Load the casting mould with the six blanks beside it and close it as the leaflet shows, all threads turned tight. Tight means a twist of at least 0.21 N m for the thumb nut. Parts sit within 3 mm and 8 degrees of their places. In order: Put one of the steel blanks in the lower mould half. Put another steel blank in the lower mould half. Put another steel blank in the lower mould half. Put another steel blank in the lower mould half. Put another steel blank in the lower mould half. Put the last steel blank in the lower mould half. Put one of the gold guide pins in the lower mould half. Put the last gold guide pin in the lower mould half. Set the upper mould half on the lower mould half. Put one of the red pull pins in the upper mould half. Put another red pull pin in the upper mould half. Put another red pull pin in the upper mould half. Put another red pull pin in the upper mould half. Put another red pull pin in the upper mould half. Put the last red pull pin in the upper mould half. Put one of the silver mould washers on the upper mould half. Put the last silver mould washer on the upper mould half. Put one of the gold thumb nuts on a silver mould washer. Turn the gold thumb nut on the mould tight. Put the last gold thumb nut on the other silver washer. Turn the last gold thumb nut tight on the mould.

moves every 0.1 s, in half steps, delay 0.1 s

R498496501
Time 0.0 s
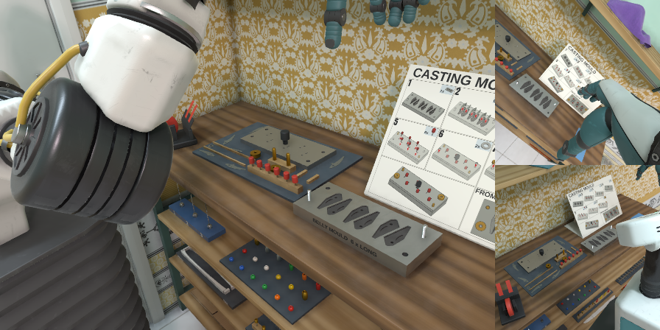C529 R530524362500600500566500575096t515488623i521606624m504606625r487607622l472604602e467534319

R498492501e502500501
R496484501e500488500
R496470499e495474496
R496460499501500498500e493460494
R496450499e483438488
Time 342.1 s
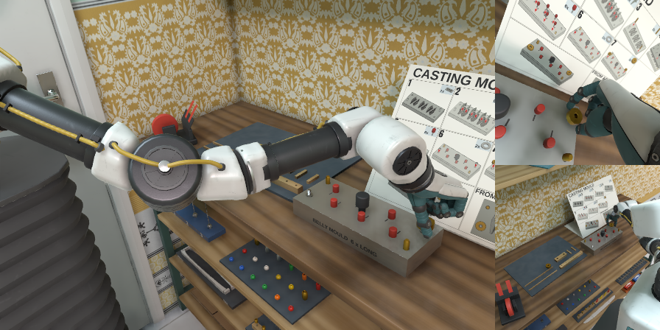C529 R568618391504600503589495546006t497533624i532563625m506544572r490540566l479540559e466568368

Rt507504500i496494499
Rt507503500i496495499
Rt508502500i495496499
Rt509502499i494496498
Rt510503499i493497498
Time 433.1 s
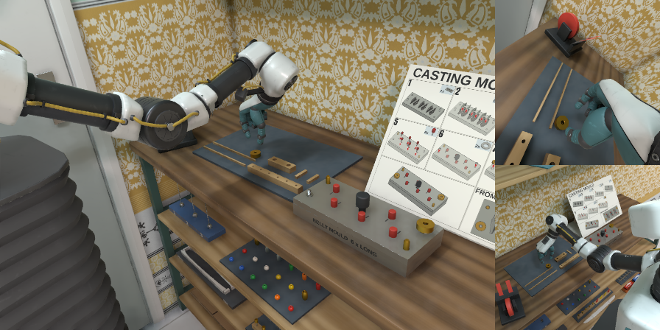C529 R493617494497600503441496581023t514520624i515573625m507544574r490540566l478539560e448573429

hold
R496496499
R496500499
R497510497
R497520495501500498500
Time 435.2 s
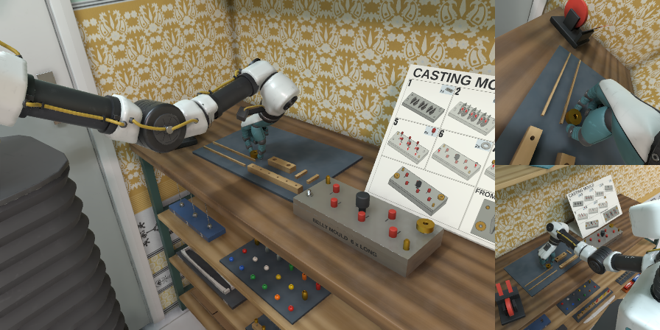C529 R493628494498600503441496581015t515526624i515567626m507544574r490540566l479539560e447574428

Rm500500497r500500497
Rm500500497r500500497l500500497
Rt501507499m500500497
Rm500500497r500501497l500501498
R496492499
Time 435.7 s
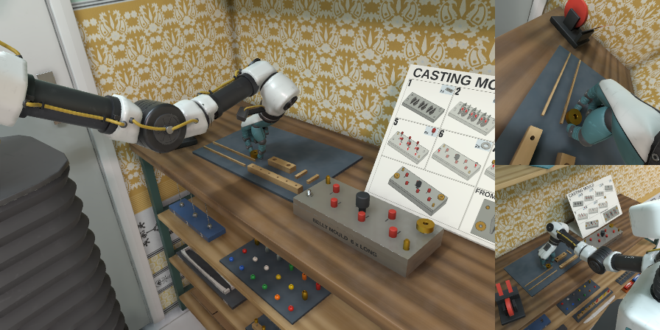C529 R493628494498600503441496581013t515527624i515566625m507544568r490540561l479539555e447574428

R496478499m500500497l500501499
R500460494
R511454472498506499500r500501499l500501499
R521458444498512499500
R530468421500516500500
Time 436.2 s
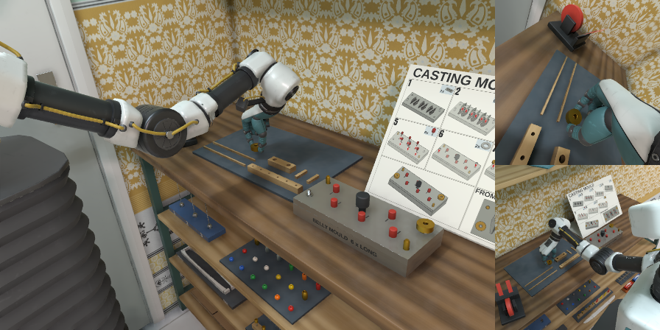C529 R495621490499600503444497583013t515527624i515566625m507544565r490541559l478541553e447576426

R535476412500516500500
R536480411500518500500
R536480411500518500500
R538478411500518500500
R538478409499518502500
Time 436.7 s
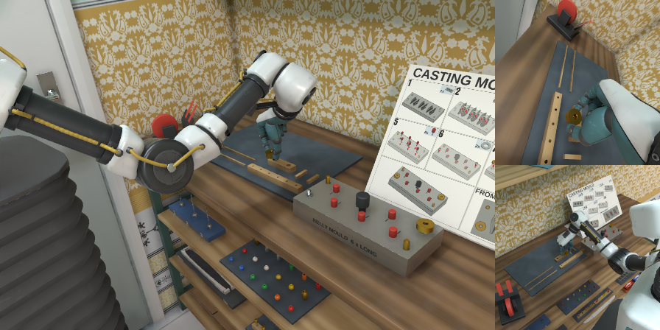C529 R505615466499600503458497590013t515527624i515566625m507544565r490542558l478541553e453583404

R538478409499518502500
R536480411500518500500
R536478411500518500500
R536478411500518500500
R536480417500518500500
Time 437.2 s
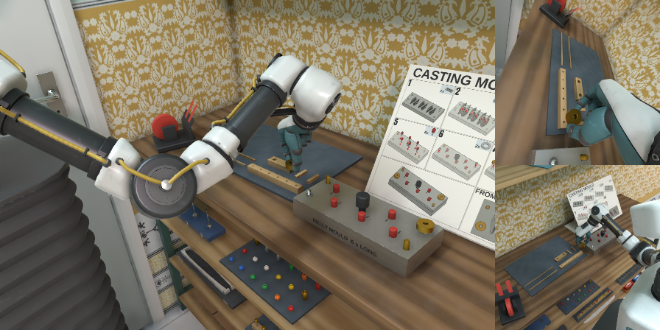C529 R516610442499600503474497596013t515527624i515566625m507544565r490542558l478541553e459580379

R531486426500516500500
R520500450500510500500
R508514475
R500514494500502500500
hold
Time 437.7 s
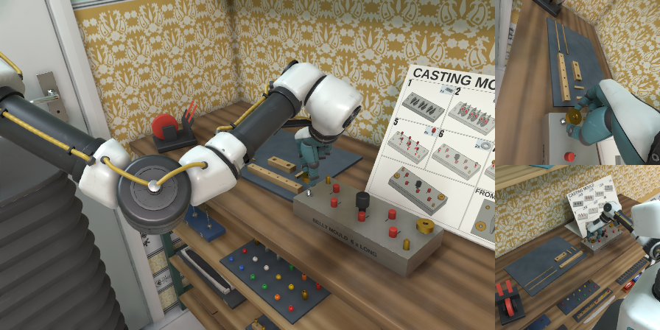C529 R522610428499600503483497599013t515527624i515566625m507544565r490542558l478541553e461573364

hold
hold
R498502501498500499500
R499512504
R499514504498500499500
R498510501
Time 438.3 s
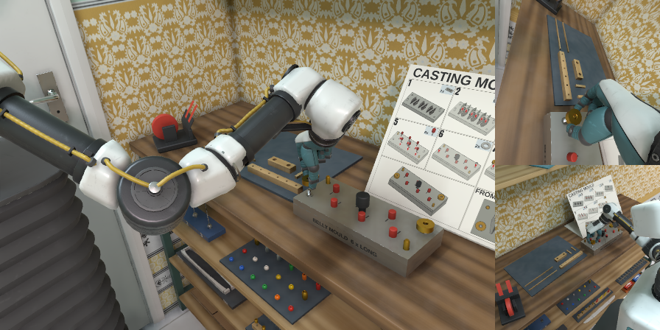C529 R522613428499600503484497599013t515527624i515566625m507544565r490542558l478541553e461575365

R496504499
hold
hold
hold
R498498501
R498502501
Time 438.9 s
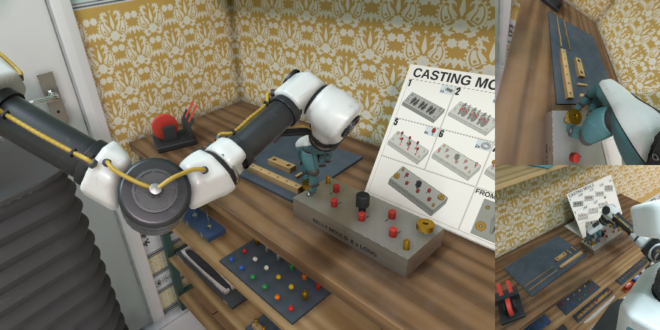C529 R522615428499600502484498599013t515527624i515566625m507544565r490542558l478541553e460575366

R498504499
R496504499
R496502499
R498502499
R498502499
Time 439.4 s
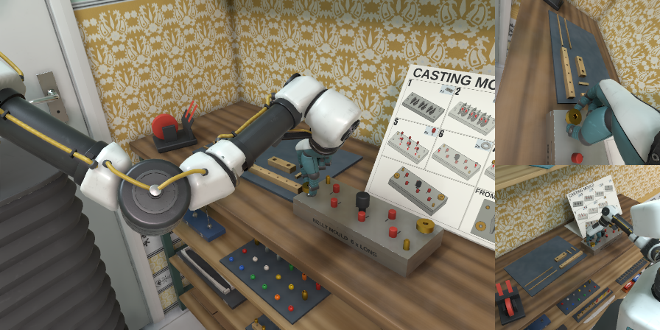C529 R522617428499600502484498599013t515527624i515566625m507544565r490542558l478541553e460576366

hold
hold
Rt500503499i500497499m500500501r500500501l500500501
Rt500496500i500504500m500500502r500500502l500500502
Rt498495500i502504500m500500503r500499503
Rt492497500i507502500m500500503l500499502
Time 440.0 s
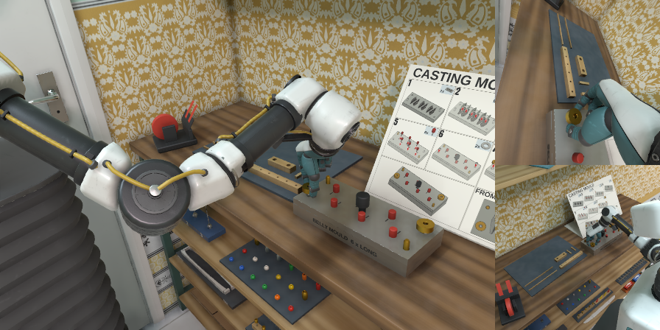C529 R522617428499600502484498599015t515526624i515567625m507544566r490542559l478541554e460576366

Rt487502500i513498500m500500503r500500502
Rt485507500i515494500r500500502l501500502
Rt490509500i510492500
Rt497509500i502492499m500500501
Rt504509500i496491499r500500501l500500501
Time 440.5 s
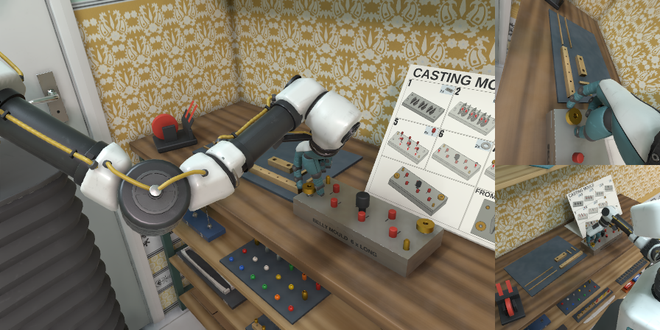C529 R522617428499600502484498599009t498530624i533563625m507544570r490541563l479541557e460576366

Rt507508499i495492498m500500501
Rt507504500i495494499m500500501r500500501
Rt507503500
Rt508503500i495495498
Rt509502499i494496498m500500501
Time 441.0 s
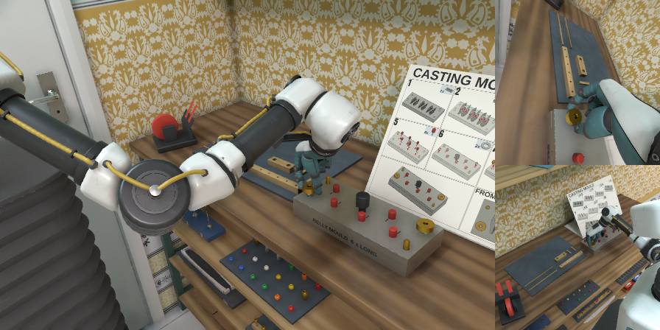C529 R522617428499600502484498599004t502533625i529561626m507544571r490541564l478540558e460576366

Rt510503499i492496498
Rt511503499i492495498l500500501
Rt511505498i492494497r500500501
Rt510506498i494493498
Rt508507498
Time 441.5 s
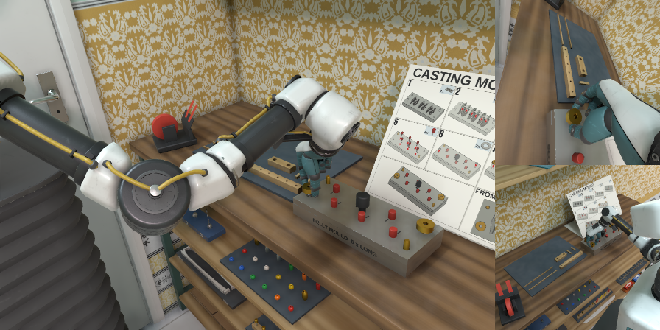C529 R522617428499600502484498599012t510528625i519566626m507544572r490541564l478540558e460576366

Rt504499500i498501500
Rt503496500i499504500
Rt501495500
Rt495497500i503503500
Rt488501500i511499500
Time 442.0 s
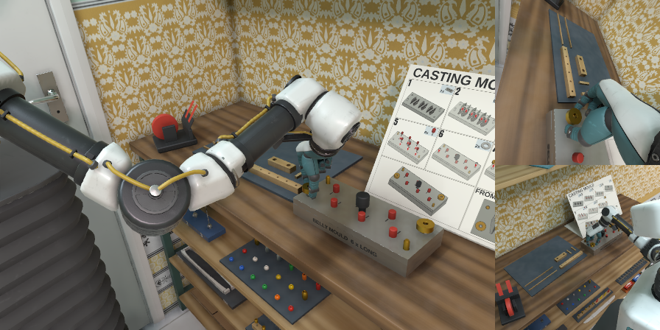C529 R522617428499600502484498599019t517523625i515570626m507544572r490541565l478540559e460576366

Rt483506500i516495500
Rt485508500i514492500
Rt493508500i506492499
Rt502509499i499491498
Rt507510499i495491498
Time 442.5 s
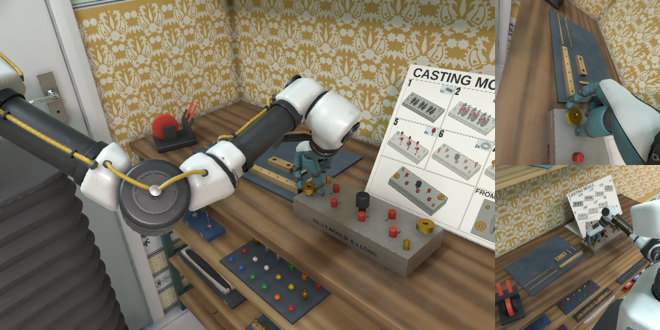C529 R522617428499600502484498599007t498531625i532562625m507544572r490541565l478540559e460576366

Rt507505500i494493499
Rt506503500
Rt507503500i495495498
Rt508503499i494496497
Rt510502499i493496498
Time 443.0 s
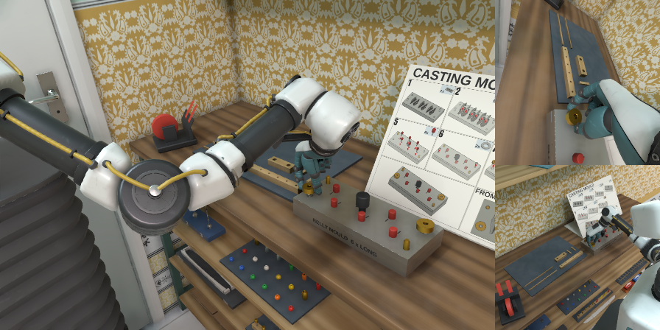C529 R522617428499600502484498599005t502533625i529561626m507544572r490541565l478540559e460576366

Rt511503499i492496498
Rt511504499i492494498
Rt511506498i493493498
Rt509507498
Rt505500500i497500500
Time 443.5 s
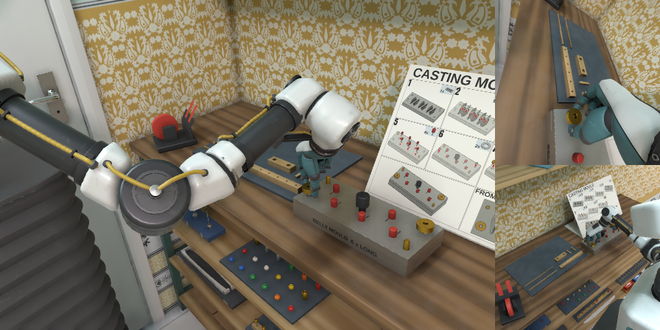C529 R522618428499600502484498599013t513527625i516566626m507544572r490541565l478540559e460576366

Rt503497500i498502500
Rt502496500i499504500
R496496501t499497499i502503499
Rt491499499i508501499
Rt484504500i514497500
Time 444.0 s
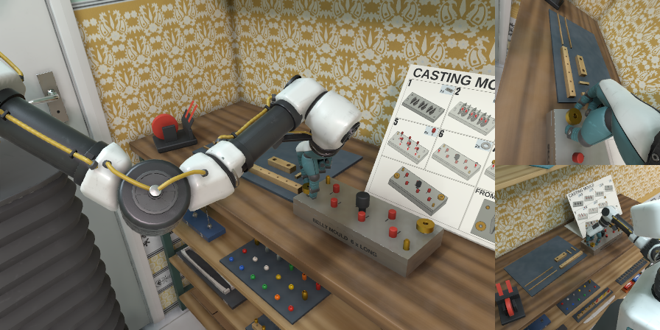C529 R522617428499600502484498599019t515523624i516570625m507544572r490541565l478540559e460576366

Rt483507500i515493500
Rt490509500i509492500
Rt499509500i502492499
Rt505509500i496491499
Rt507508499i495491498
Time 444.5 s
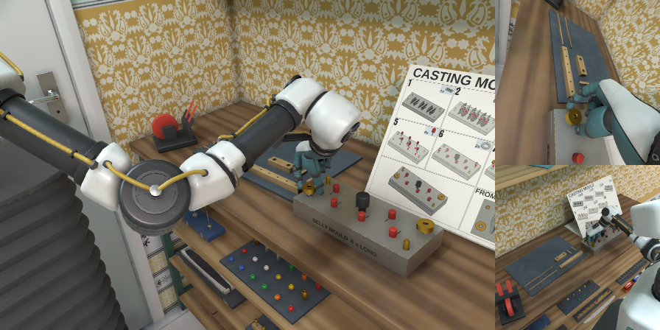C529 R522617428499600502484498599006t498532624i532562625m507544572r490541565l478540559e460576366

Rt507504500i495494499
Rt507503500i495495498
Rt508503500i494495498
Rt510503499i494496497
Rt512503499i493496498
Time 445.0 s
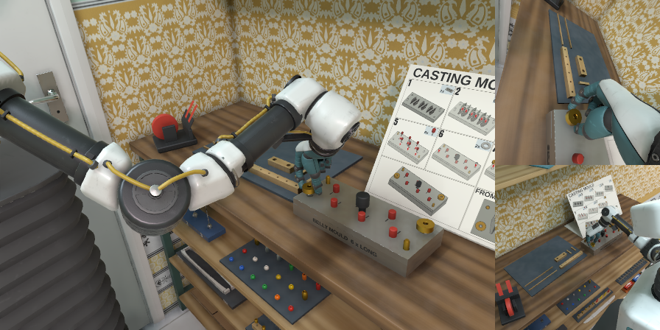C529 R522617428499600502484498599006t502532624i527562626m507544572r490541565l478540559e460576366

Rt512503499i492495498
Rt512505498i493494498
Rt510506498i494493498
Rt508507498
Rt505498500i498501500
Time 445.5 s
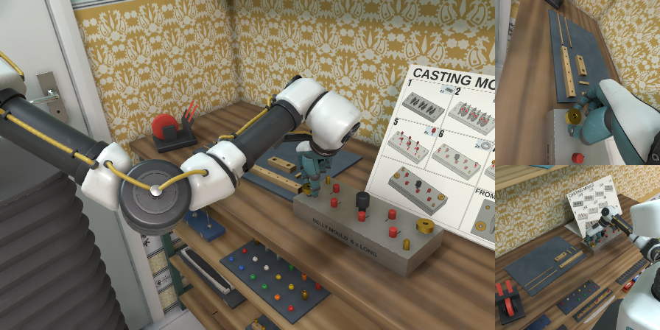C529 R523618428499600502484498599013t513527624i516566625m507544572r490541565l478540559e460576366

Rt504495500i500504500
Rt502495500i500504500
Rt494498500i505502500
Rt486502500i512498500
Rt483507500i516494500
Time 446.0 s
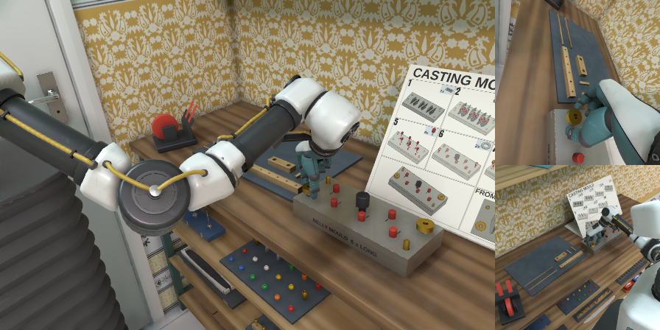C529 R522617428499600502484498599020t513523624i518570625m507544572r490541565l478540559e460576366

Rt487509500i512492500
Rt495509500i504492499
Rt503509500i498492499
Rt507509499i495491498
Rt507505500i495493499
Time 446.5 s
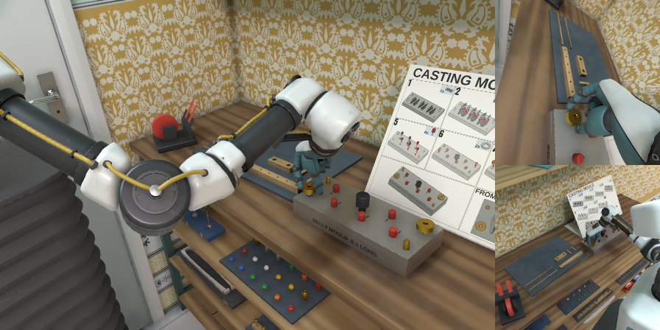C529 R522617428499600502484498599003t499534625i531560625m507544572r490541565l478540559e460576366

Rt507503500i495494498
Rt508502500i494495498
Rt509502499i494495497
Rt510503499i493495498
Rt510503499i492495498
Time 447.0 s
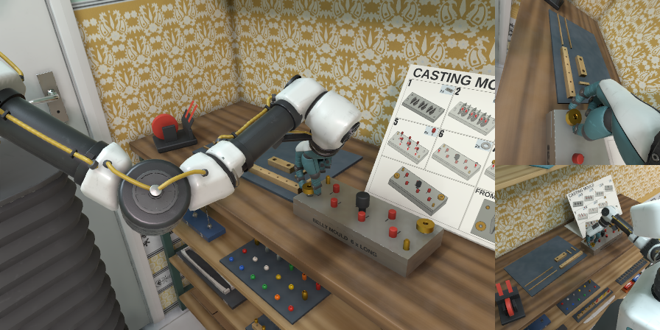C529 R522618428499600502484498599008t504531625i526563626m507544572r490541565l478540559e460576366

Rt511504499i492494498
Rt510506498i493493498
Rt509507498
Rt505499500i498501500
Rt503496500i499503500
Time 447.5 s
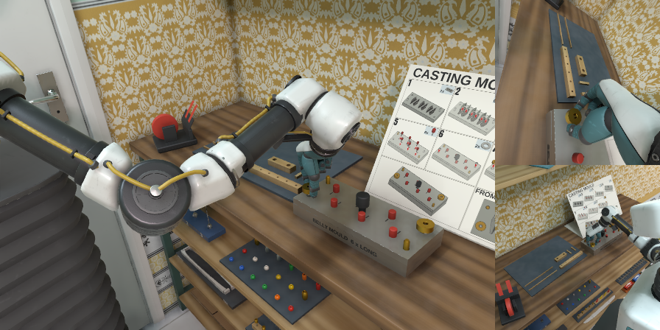C529 R523618428499600502484498599013t515527625i515566626m507544572r490541565l478540559e460576366

Rt502495500i500504500
Rt497496499i503503499
Rt489500499i510500499
Rt483505500i515496500
Rt484508500i515493500
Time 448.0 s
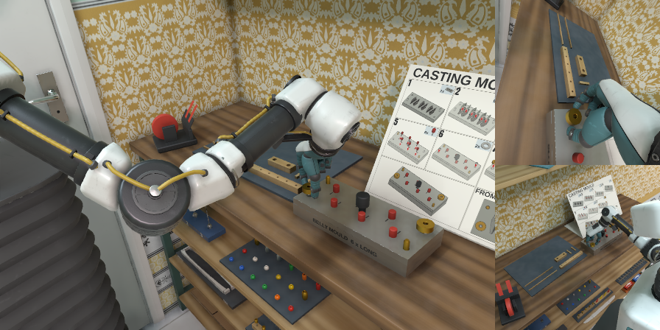C529 R522617428499600502484498599019t509523624i522569625m507544572r490541565l478540559e460576366

Rt492509500i508492500
Rt500509500i499492499
Rt506509500i495491499
Rt507508499i495492498
Rt507504500i496495499
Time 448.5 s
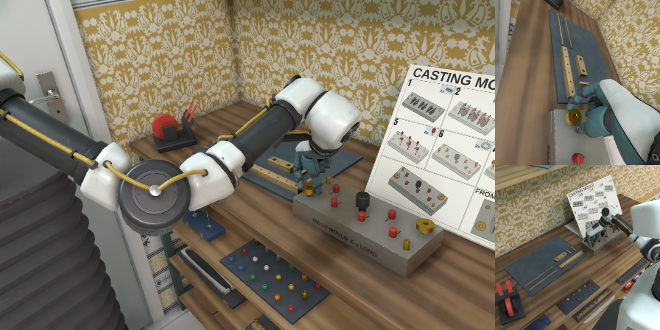C529 R522617428499600502484498599002t500535625i531559625m507544572r490541565l478540559e460576366

Rt507502500i495496498
Rt508502500i494496498
Rt509502499i493496498
Rt511503499i493496498
Rt511504499i492495498
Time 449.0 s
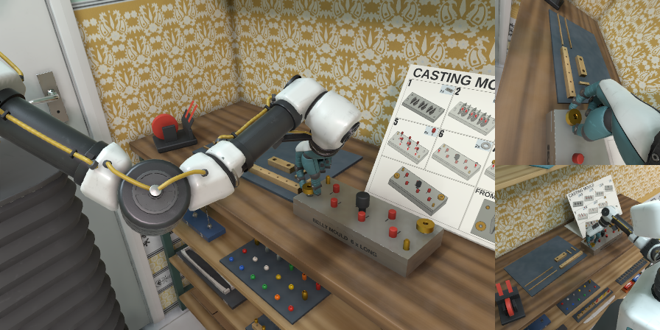C529 R522617428499600502484498599008t505531625i525563626m507544572r490541565l478540559e460576366

Rt511505498i493494498
Rt510507498i495493498
hold
Rt503498500i498502500
Rt502495500i499505500
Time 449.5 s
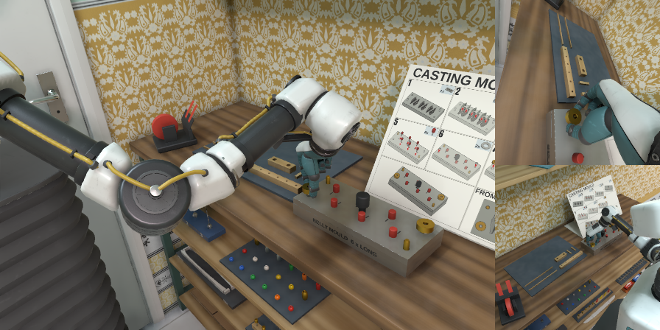C529 R522618428499600502484498599013t515527625i515566625m507544572r490541565l478540559e460576366

Rt499496500i500505500
Rt493498500i507502500
Rt485503500i513497500
Rt483507500i516493500
Rt489509499i511492499
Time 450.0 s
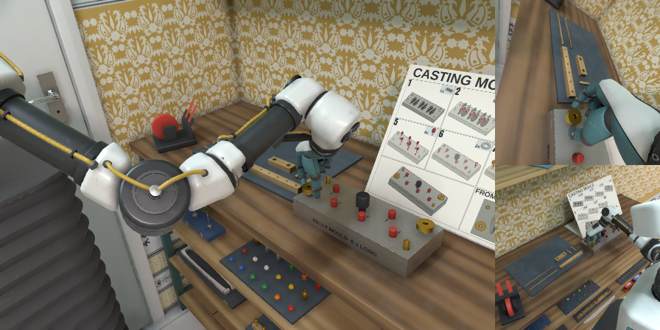C529 R522617428499600502484498599017t505524625i525568626m507544572r490541565l478540559e460576366

Rt497509499i503492499
Rt504509499i496492498
Rt506508500i494491499
Rt507504500i496494499
Ri496495498
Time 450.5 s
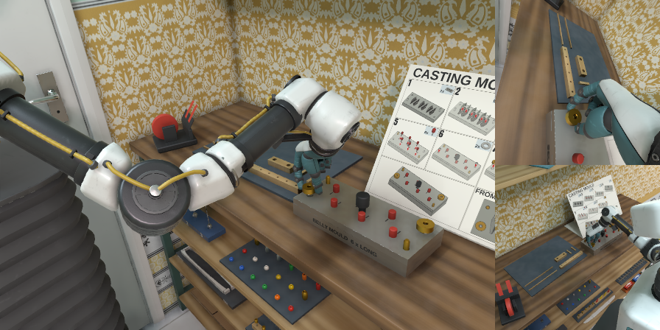C529 R522617428499600502484498599003t500534624i530560625m507544572r490541565l478540559e460576366

R498498499t508503500i495496498
Rt509502499i493496498
Rt511502499i493496498
Rt511503499i492496498
Rt512505499i493495498
